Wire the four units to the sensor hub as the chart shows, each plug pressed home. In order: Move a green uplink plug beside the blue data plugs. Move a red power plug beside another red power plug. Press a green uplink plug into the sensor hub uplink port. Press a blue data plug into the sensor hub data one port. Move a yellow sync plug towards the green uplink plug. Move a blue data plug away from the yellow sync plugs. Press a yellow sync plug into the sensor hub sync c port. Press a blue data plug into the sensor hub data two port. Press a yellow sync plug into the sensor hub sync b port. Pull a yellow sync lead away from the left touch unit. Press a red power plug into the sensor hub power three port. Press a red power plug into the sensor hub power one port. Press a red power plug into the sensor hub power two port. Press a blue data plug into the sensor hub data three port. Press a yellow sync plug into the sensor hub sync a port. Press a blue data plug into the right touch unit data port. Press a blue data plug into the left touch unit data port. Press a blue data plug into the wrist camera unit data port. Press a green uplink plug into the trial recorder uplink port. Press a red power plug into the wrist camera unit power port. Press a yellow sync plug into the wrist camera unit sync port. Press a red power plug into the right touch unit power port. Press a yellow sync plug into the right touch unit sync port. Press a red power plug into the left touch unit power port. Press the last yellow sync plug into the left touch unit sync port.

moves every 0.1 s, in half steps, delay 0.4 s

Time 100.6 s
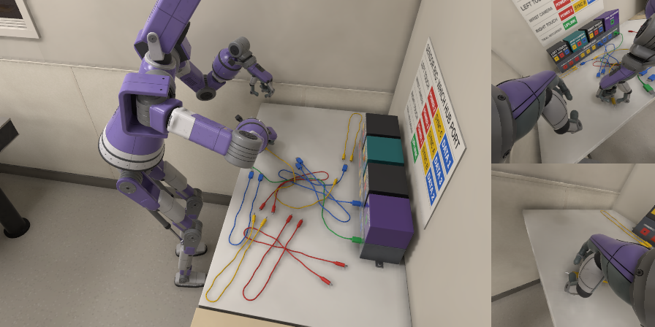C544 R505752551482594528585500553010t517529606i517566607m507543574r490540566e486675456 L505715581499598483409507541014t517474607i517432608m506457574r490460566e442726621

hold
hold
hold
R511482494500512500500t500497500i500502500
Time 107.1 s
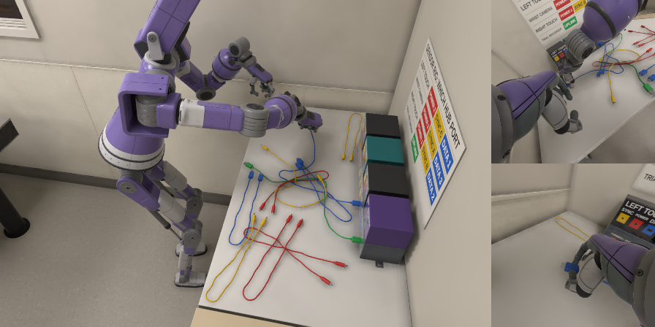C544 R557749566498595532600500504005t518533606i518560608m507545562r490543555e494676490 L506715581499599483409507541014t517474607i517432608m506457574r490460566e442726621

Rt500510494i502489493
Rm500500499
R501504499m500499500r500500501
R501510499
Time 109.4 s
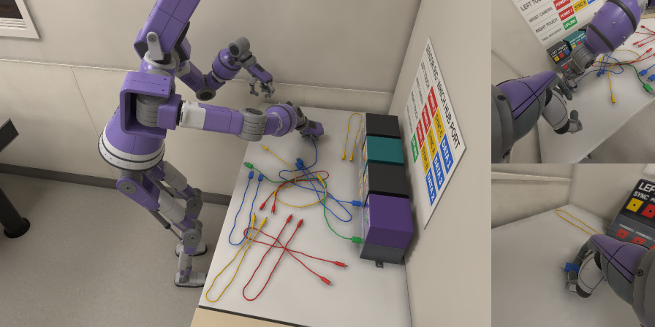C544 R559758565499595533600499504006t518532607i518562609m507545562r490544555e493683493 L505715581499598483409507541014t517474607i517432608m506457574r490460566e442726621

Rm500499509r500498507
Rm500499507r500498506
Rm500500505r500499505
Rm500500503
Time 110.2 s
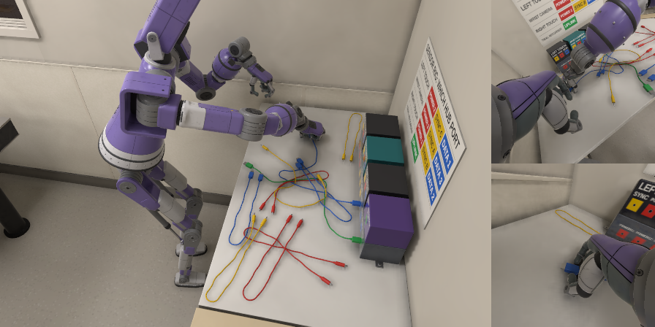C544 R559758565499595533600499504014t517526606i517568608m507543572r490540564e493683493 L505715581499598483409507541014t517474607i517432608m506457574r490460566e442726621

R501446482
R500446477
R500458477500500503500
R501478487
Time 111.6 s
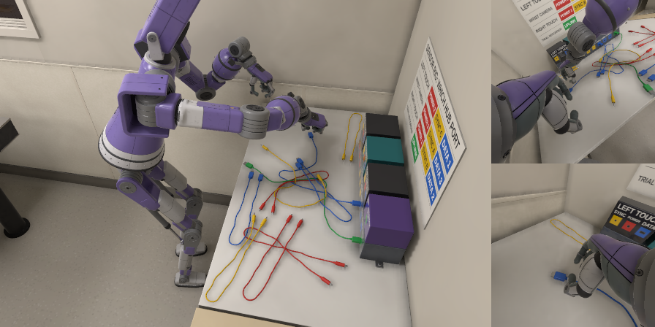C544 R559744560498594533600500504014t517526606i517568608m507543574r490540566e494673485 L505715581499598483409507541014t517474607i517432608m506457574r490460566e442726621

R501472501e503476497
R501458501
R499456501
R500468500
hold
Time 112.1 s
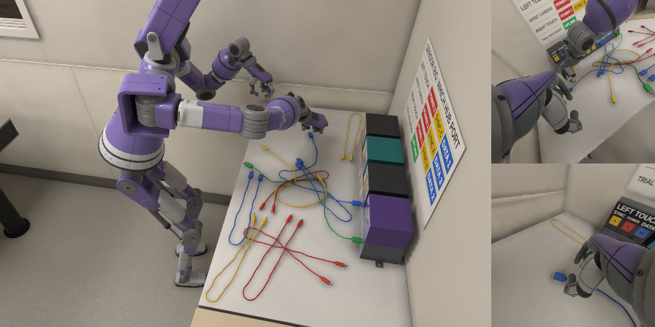C544 R559743560498594533600500504014t517526606i517568608m507543574r490540566e495673484 L505715581499598483409507541014t517474607i517432608m506457574r490460566e442726621

hold
hold
B501497502
B503493505
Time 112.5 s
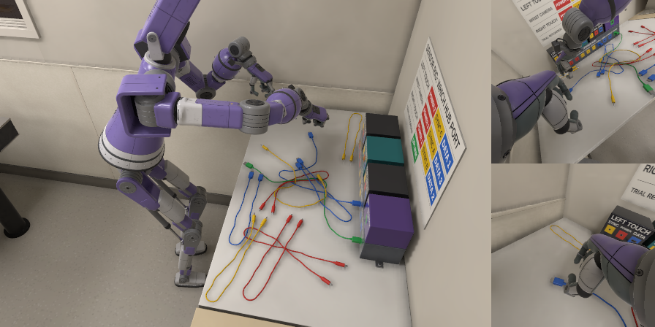C544 R559736560498594533600500504014t517526606i517568608m507543574r490540566e495668483 L505715581499598483409507541014t517474607i517432608m506457574r490460566e442726621

B505487509
B506482512
R500500497 B507477515
B509473518
B511469521
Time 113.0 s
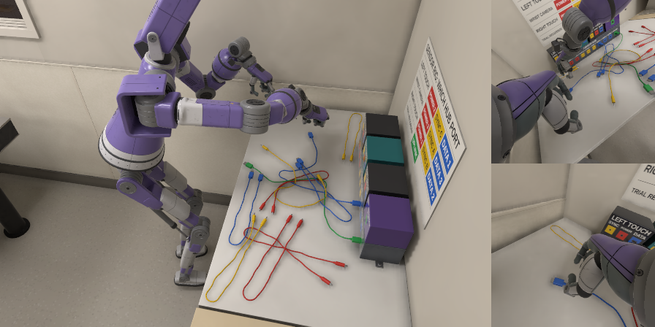C544 R559736560498595533600500505014t517526606i517568608m507543574r490540566e497668482 L506715581500598483409507540014t517474607i517432608m506457574r490460566e442726619

B512466523
B512464524
B513462525
B513461526
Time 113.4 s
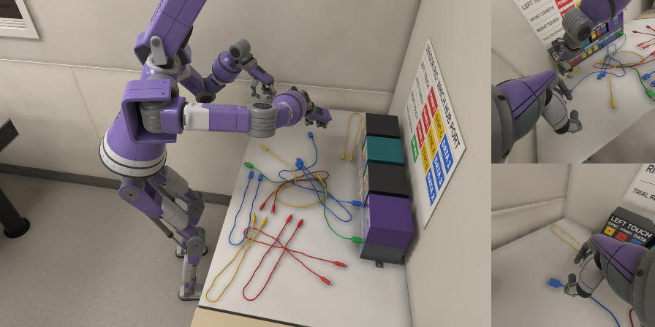C544 R561736558497595533600500509014t517526606i517568608m507543574r490540566e502667478 L507715576500598483407507537014t517474607i517432608m506457574r490460566e442726613

B513463526
B513464525
B512465524
B511467522
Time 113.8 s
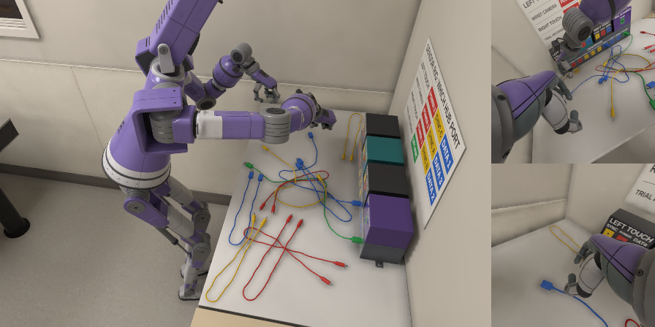C544 R566736554495595532599500516014t517526606i517568608m507543574r490540566e512667470 L510715569501598483405507530014t517474607i517432608m506457574r490460566e443726601

B510470520
B509474518
B507479515
B506484511
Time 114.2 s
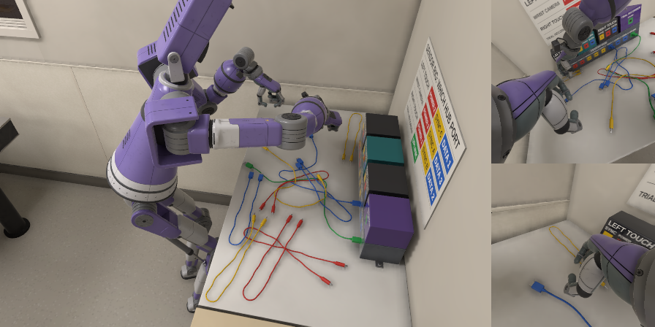C544 R570736551492594532597500523014t517526606i517568608m507543574r490540566e522667463 L514715562503598483403507523014t517474607i517432608m506457574r490460566e444726588

B504488508
hold
hold
hold
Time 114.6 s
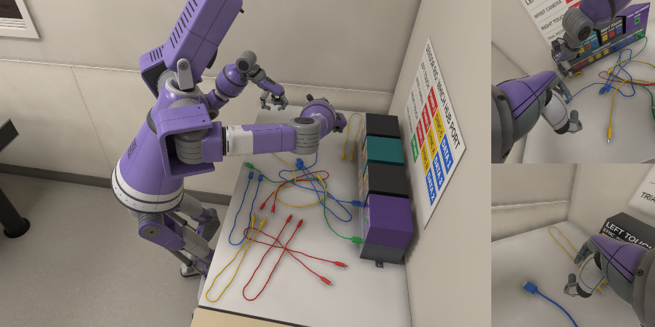C544 R574736549490594531596500528014t517526606i517568608m507543574r490540566e530667459 L517715556503599483402507518014t517474607i517432608m506457574r490460566e446726580

hold
hold
R500500494i500499499
R494500477t500502500i500498499
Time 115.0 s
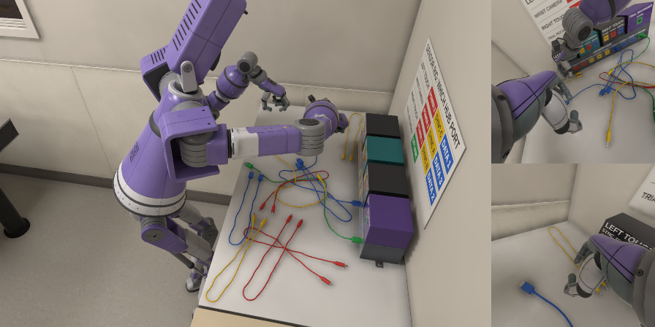C544 R575736548490594531596500529014t517526606i517568608m507543574r490540566e533667458 L518715555504599483402506517014t517474607i517432608m506457574r490460566e446726577

R487500456t500507498i501492497m500500498r500500498
R481500428t500502500i500498500m500501500r500501500
R477500407t501508498i501493498m500500498r500500498
R473500394t500498501i499502501m500500501r500500501
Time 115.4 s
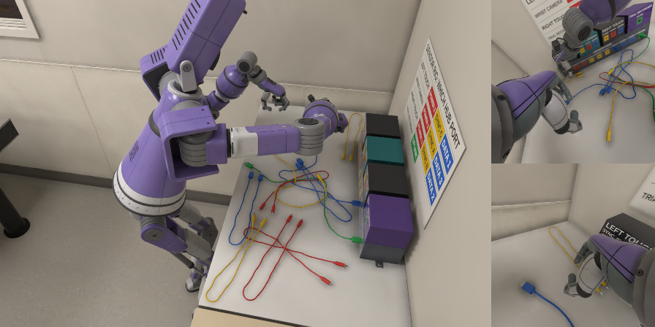C544 R574736548490594531596500530014t517526606i517568608m507543574r490540566e533667456 L518715555504598483402507517014t517474607i517432608m506457574r490460566e446726577

R473502394t500498501i500502501
R472502390
R472504393
R472510393500498500500e466492401
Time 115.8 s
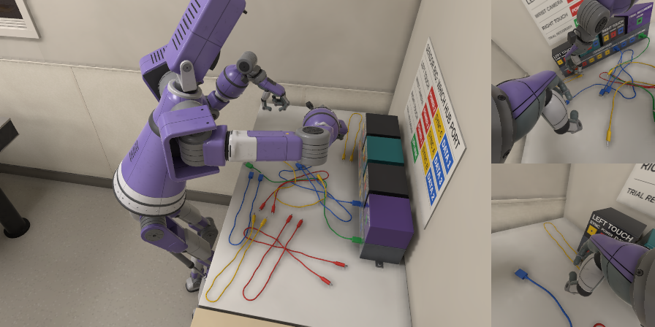C544 R571736532491594531596500529005t518532605i518562606m507543573r490540565e533666438 L518715555504598483402507517014t517474607i517432608m506457574r490460566e446726577

R473518397
R479530414
R483542438
R490542465
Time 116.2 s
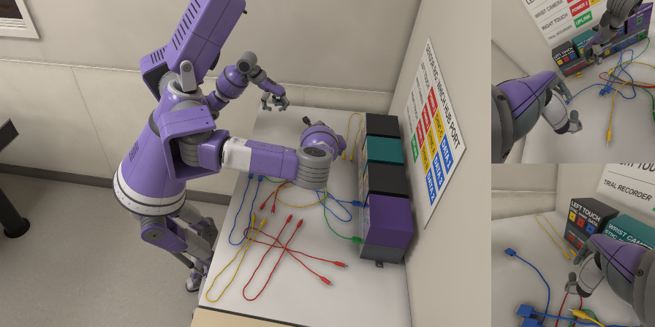C544 R565736510491594532596500529010t517529606i518565608m507543574r490540566e528665416 L518715555504598483402507517014t517474607i517432608m506457574r490460566e446726577

R496534484
R500520497
hold
R500502500
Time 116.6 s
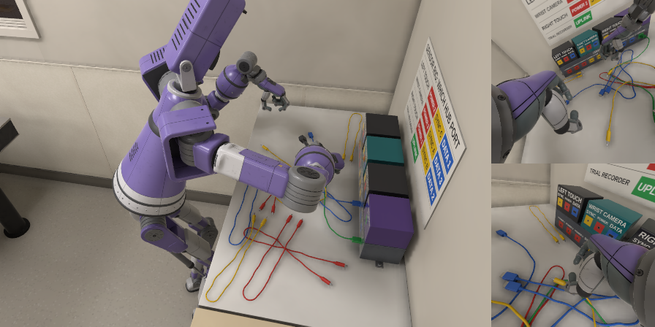C544 R561741495491594532595499530010t517529606i518565608m507543574r490540566e522667405 L518715555504598483402507517014t517474607i517432608m506457574r490460566e446726577

hold
hold
hold
R499498501
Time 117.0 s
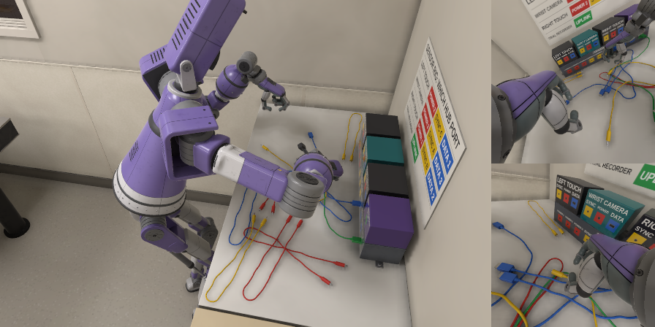C544 R560746493490594531595500530010t517529606i518565608m507543574r490540566e522669404 L518715555504598483402507517014t517474607i517432608m506457574r490460566e446726577

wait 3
R496506507
R493512516
R492520523499500501500
R492526525
R492532523
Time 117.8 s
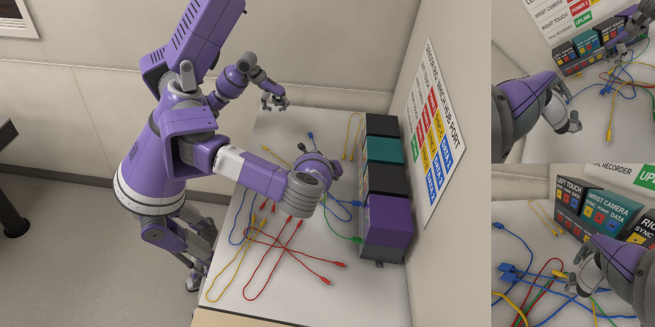C544 R560746493490594531595500530010t517529606i518565608m507543574r490540566e522669404 L518715555504598483402507517014t517474607i517432608m506457574r490460566e446726577

R494534514
R497530508
R499526504
R499516501
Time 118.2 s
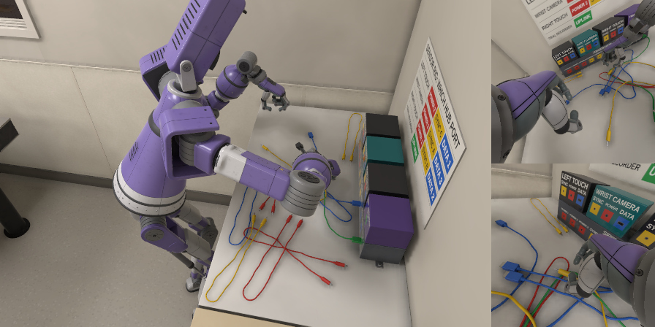C544 R558751498490595531595501530010t517529606i518565608m507543574r490540566e524674409 L518715555504598483402507517014t517474607i517432608m506457574r490460566e446726577

R499510499
R501504499
hold
hold
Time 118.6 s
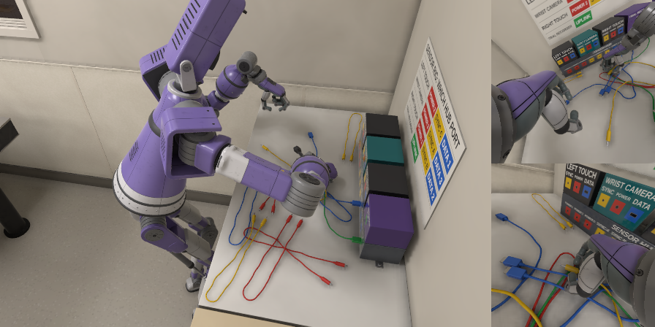C544 R557756499490595531595501530010t517529606i518565608m507543574r490540566e524677411 L518715555504598483402507517014t517474607i517432608m506457574r490460566e446726577

hold
Rt500502500i500498500
Rt500505500i500495500
hold
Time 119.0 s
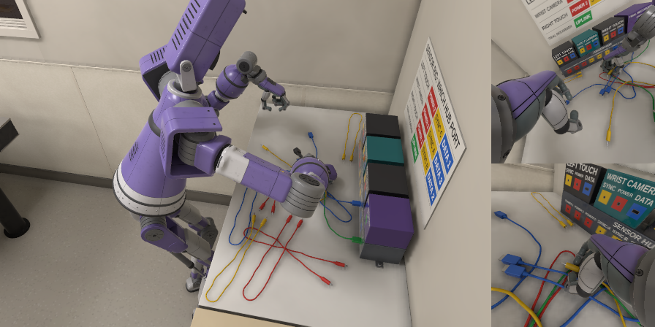C544 R558757499490595531595501530010t517529606i518565608m507543574r490540566e524678411 L518715555504598483402507517014t517474607i517432608m506457574r490460566e446726577

Ri500495500
Ri501495500
Rt500501500i501495500
Rt500502500i501495500
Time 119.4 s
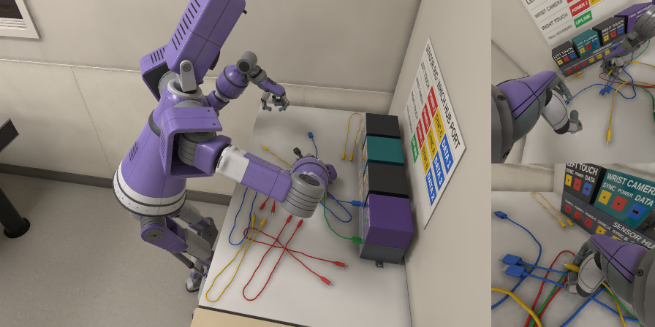C544 R557757499490595531595500530008t518531606i518563608m507543574r490540566e524678411 L518715555504598483402507517014t517474607i517432608m506457574r490460566e446726577

Rt500506497i501492496m500500499r500500499
Rt502516491i503484490m500500497r500500497
Rt503524484i505477482
Ri505479484m500500497r500500497
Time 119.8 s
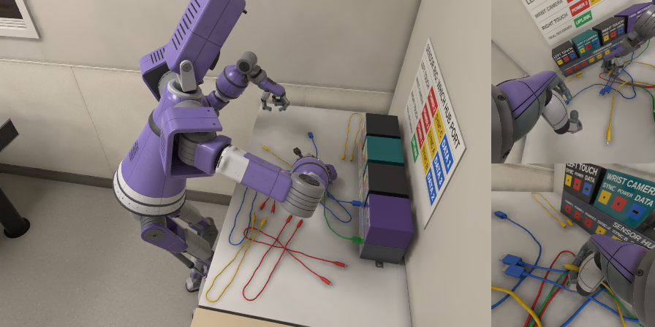C544 R558757499490595531595500530002t518534606i518559608m507543574r490540566e524677411 L518715555504598483402507517014t517474607i517432608m506457574r490460566e446726577

Rt503522486i505479484m500500497r500500497
Rm500500497
Rm500500497r500500497
Rt504522486i505478484m500500497r500501497
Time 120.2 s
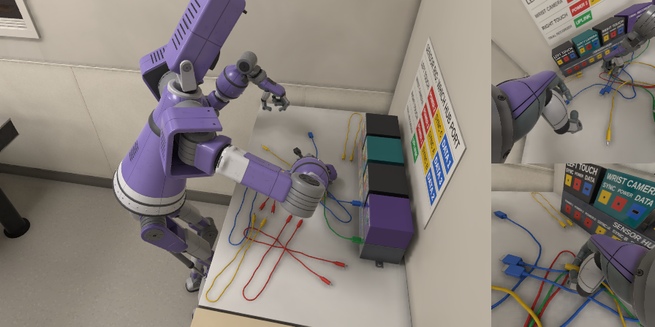C544 R558757499490595531595501530000t517536605i519556608m507543572r490540563e524677411 L518715555504598483402507517014t517474607i517432608m506457574r490460566e446726577

R500496500
R500490500m500500497r500501498
R500478500
R500468500m500501498r500501498
